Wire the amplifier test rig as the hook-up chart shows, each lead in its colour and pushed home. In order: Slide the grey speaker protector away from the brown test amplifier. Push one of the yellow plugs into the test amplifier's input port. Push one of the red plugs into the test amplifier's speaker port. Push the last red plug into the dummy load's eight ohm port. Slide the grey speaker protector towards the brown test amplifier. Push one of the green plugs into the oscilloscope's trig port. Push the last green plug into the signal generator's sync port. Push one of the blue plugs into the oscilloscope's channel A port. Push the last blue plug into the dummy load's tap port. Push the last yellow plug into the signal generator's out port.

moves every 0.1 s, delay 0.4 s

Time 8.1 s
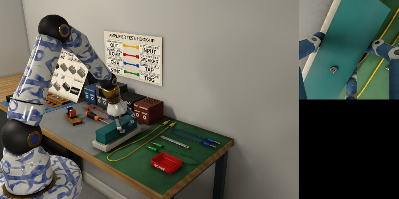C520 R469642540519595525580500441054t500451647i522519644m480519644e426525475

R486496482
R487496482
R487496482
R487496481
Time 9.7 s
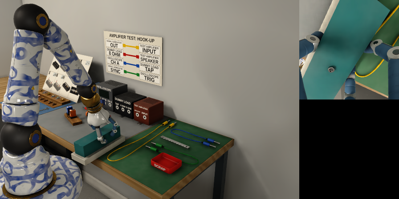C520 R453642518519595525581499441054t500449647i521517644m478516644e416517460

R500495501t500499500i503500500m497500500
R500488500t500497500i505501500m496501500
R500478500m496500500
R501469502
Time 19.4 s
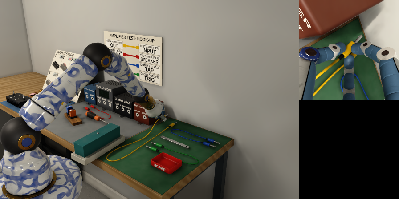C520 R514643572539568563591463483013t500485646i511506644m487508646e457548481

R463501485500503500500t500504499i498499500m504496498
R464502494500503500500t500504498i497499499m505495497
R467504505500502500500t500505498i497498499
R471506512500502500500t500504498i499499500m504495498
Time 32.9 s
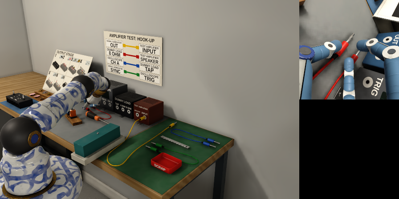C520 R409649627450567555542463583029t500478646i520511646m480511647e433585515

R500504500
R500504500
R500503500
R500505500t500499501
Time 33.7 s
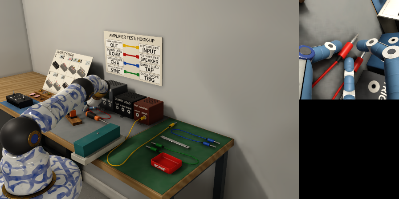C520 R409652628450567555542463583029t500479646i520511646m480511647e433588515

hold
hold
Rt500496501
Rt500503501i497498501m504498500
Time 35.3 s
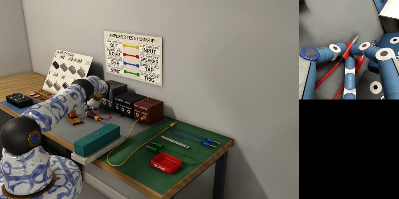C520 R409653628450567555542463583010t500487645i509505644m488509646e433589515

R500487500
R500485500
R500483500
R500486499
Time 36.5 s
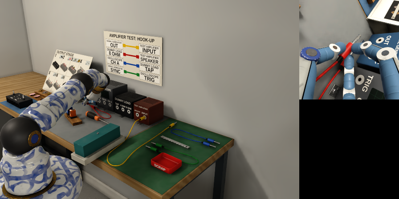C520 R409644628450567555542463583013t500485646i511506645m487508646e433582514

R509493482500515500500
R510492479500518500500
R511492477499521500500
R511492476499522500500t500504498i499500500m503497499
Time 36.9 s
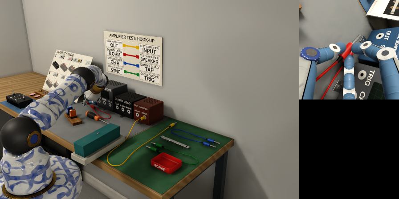C520 R411643625455567560549463579013t500485646i511506645m486508646e435576512

R511491476499522500500i498499500
R512491476499522500500t500505498i498499499m504496498
R512492476500522500500i497498499m505495497
R512492475500522499500t500505498m506495497
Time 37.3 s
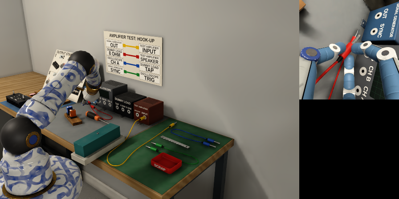C520 R416640617474567570570463562013t500485646i511506645m486508646e438559504

R513491473499520500500
R514490470499518500500
R516492466499516500500m505494497
R516493463499514499500
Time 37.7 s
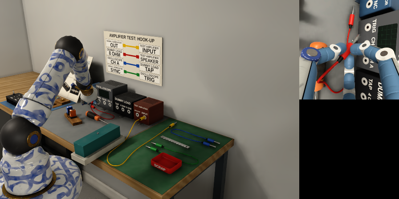C520 R421636608494567574584463539011t500486646i509505644m486508646e430544497

R516493460499511499500
R518493458499509500500
R519493457499508500500
R518493456500508500500
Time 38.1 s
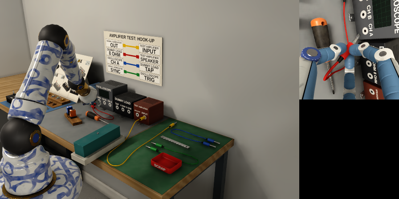C520 R428632595514567573592464515009t500487646i508504644m487508646e420534490

R518493456500509500500
R518494458499509500500
R516495462499508500500
R515495466499507500500
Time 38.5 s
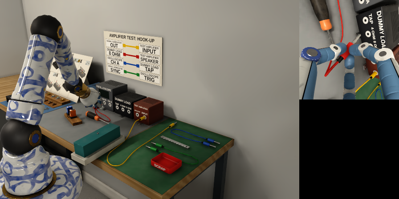C520 R437629574526567570593463500009t500487646i508504644m487508646e419525479

R514497475499507500500
R514500485499507500500
R515505499499506500500t500504498i501501500m504494497
R516510510499506500500t500503499i502502501m502496499
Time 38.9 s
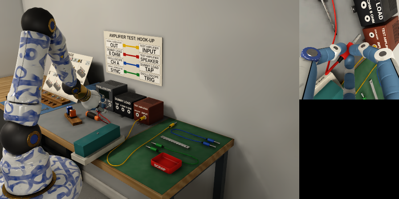C520 R444626558534567566592463489009t500487646i508504644m487508646e418519467

R520514520500506500500
R523516526500506500500
R525518529500506500500
R525520531500506500500
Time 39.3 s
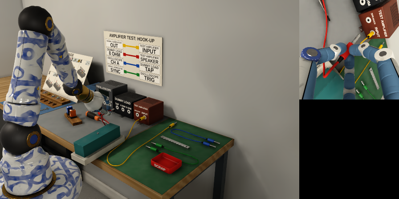C520 R451627552541567562591463480009t500487646i508505644m487508646e417518465

R523521528500505500500i500499500m504495497
R520519524500503500500t500504498i499499500m505494497
R516516518501502500500t500505498i498498499m506494496
R511514513i497498499
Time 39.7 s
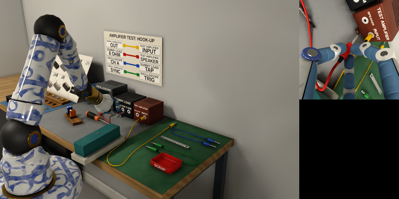C520 R462634563547568557588463472011t500486646i509506644m486508647e422525477

R506509508
R504506505t500504498i501501500m504495498
Rt500503498i502502501m503496498
hold
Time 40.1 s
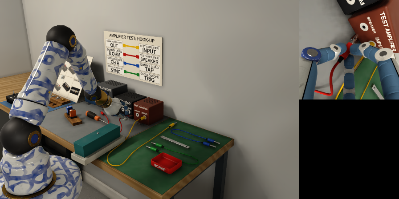C520 R470642572549568555587463467010t500487646i508505644m487508646e427534488

Rt500503499
hold
hold
R501499502501501499500
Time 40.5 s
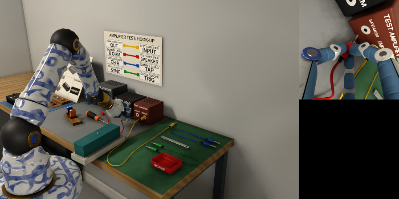C520 R471645574549568555587463467010t500487646i508505644m487508647e429537491

R502498503502502498500
R503498504502502497500
R503498504502502497500
R503498504502502498500
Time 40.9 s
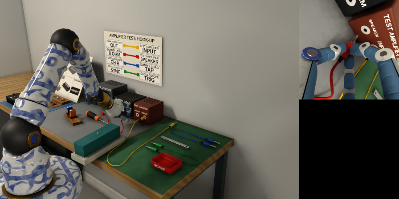C520 R471644574549567555587463467011t500486646i509506644m487508646e429537491

R503498503503501498500
R503500502
R503501502
R503501502
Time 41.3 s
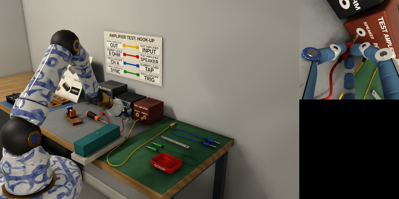C520 R473644576553564556584461463011t500486646i509506644m487508646e428539492

R503501501
R503501501
R502501501
R502501501
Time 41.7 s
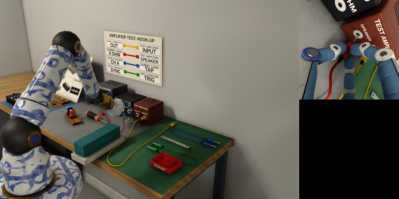C520 R474644577555562557584461462011t500486646i509506644m487508646e429540493

R502500501
R502500502
R502501502
R502501502
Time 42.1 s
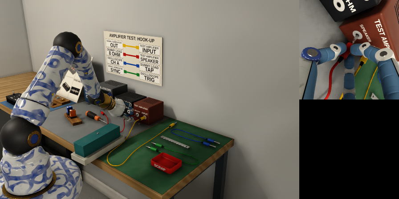C520 R475644578555562557584461462011t500486646i509506644m487508646e430540494

R502500502
R502500502
R502500502
R502500502
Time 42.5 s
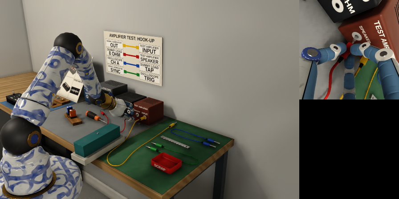C520 R476645578555562557584461462011t500486646i509506644m487508646e430541494

R501499502
hold
hold
R501500500
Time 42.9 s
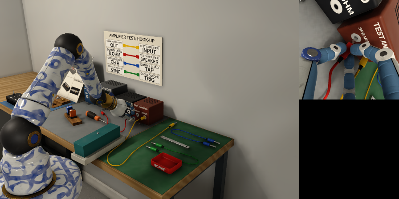C520 R477645579555562557584461462011t500486646i509506644m487508646e431542495

Rt500505498i500499500m504495498
R501501500t500504498m503496498
R502505500500498499500t500501500m501499500
R502510499501496499500t500499500i500501500m499500500
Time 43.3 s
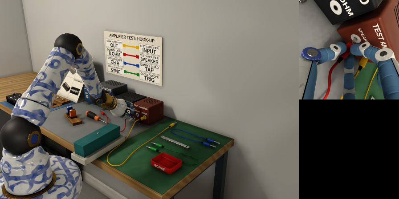C520 R477644580555562557584461462011t500486646i509506644m487508646e430542495

R501510498501497499500t500498500i501502500m499500500
R499509497t500498500i502502500m498500500
R498507497t500498500i501501500m497501500
R498505497t500497500i500500499
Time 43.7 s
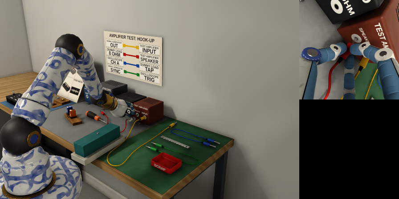C520 R477645580554561557584460463010t500487646i509505644m486508647e431542495

R498504498t500505500i501500500m504497500
R499503499t500505500m504497500
Rt500505500i499500500m505497500
Rt500501499i497499499m502499499
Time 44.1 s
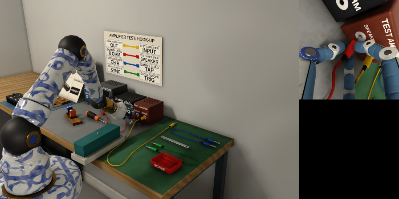C520 R477648579554560560584460465019t500484647i515509646m485509647e434543495

R500501500500500500500t500504497i493496497m505497497
Rt500505497i492495496m506497496
Rm505498497
R499500500m504498498
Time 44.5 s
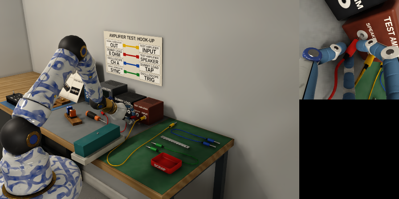C520 R476648578554560559584460465017t500486647i519511647m488507647e434544495

R499498500i492496497
R500497500
R500497500t500503499i494497498m502498499
Rt500502499i496498499m502499499
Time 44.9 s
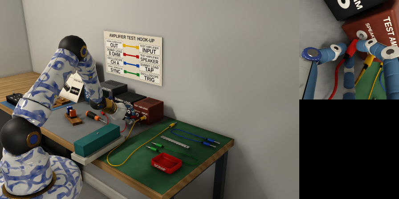C520 R476648578554559560584459464015t500487646i518510646m489506645e434544495

hold
Ri497498499
hold
Rt500508496i491494495m508495495
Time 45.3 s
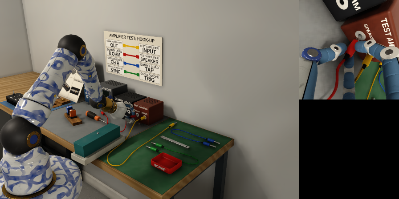C520 R476647578554560560584460465014t500487646i516510646m489506646e433543494

Rt500514493i483490491m516491490
R501501500t500514492i483490490m516490489
R501501501t500514492i481489489m517490489
R502501502t500515492i480488488
R503501503m518489488
R505502505t500516491i479487487m519489487
R507502507t500517490i478487486m520489486
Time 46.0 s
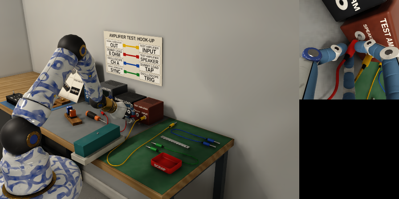C520 R476647578554560560584459465012t500488645i516509646m490505645e433543494

R509502508t500518490i478486486m521489485
R508502508t500519489i477486485m522488484
R510502509
R511502510t500521487i477485485m525488482
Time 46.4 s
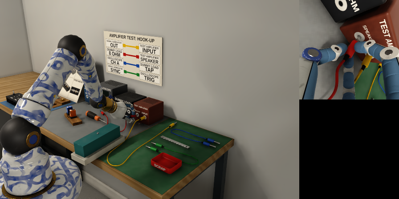C520 R477647579554559560584459465011t500488645i515509645m490505645e433543495

R510502510i476484484m526488481
R509502509t500522486i475484483
R508502508t500523486i473484481m528487479
R508502508
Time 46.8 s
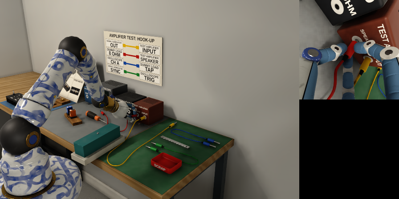C520 R479647581554559560584459465011t500488646i515509644m489504645e434545496

Rt500524484i472483480m530487477
hold
Rt500526483i471483479m531486475
R505502505t500514493i484491492m518492490
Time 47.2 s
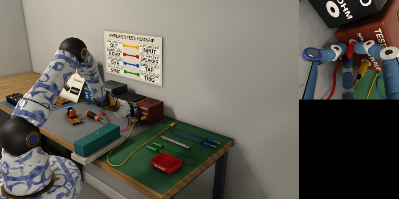C520 R480647582554559560584459465011t500488646i514509644m488503645e434546496

R502500501500500500500t500501500i500500501m501500500
R500499499t500499500i501500500m500501500
R499499499t500499500i502501500m499501500
R498498497t500499499m499501499
R496497495t500498499i503502500m499501499
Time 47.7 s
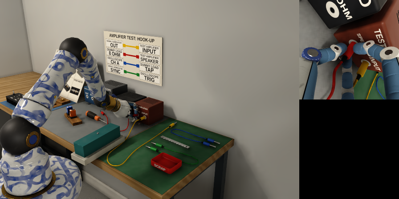C520 R480647583554559560584459465012t500487646i514509643m488503645e434546496

R494493494500499501500t500493499i505503501m495505500
R494487493499497501500t500492500i505503502m494507501
R494481492497492502500t500494500
R492476492496487503500t500498501i501500502m498503501
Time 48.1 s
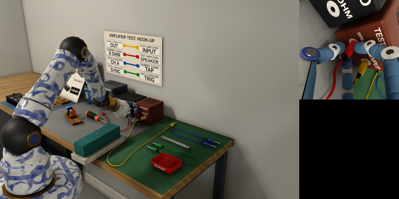C520 R479646582554559560584459465017t500484646i515509644m485504645e434545496

R489473494494483504500
R486473498492479504500
R483477503491476504500
R479484507490474504500
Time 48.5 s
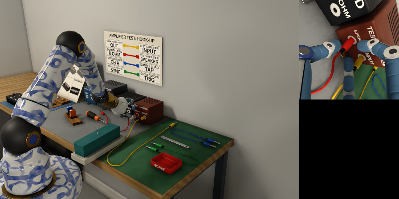C520 R476640579547562563588460473031t500477646i520512645m480511646e433539491

R476492513490472503500
R474498519491472502500
R475504522494472501500
R476507523497472500500
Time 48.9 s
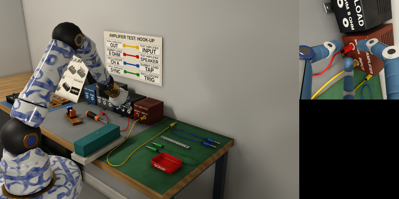C520 R470631578527570566593463501030t500477647i520512646m480511646e435531480

R478511523500472501500
R479515525502472502500
R481518525505472502500
R483520524506474503500
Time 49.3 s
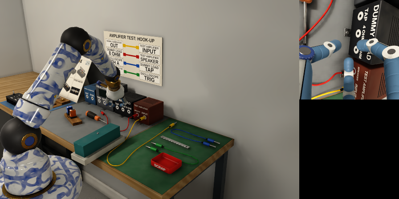C520 R457630587496579561583469546030t500477647i520511646m480511646e441535481

R485520522506478504500
R488519519506481504500
R491515513505486503500
R495510508503491503500
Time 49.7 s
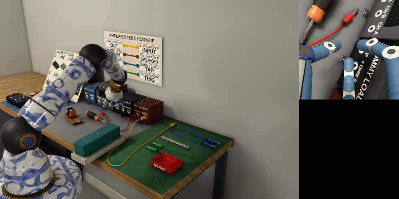C520 R447637597470577557558468575030t500477647i520511646m480511646e452550488

R496505505502495502500
hold
R500500500
hold
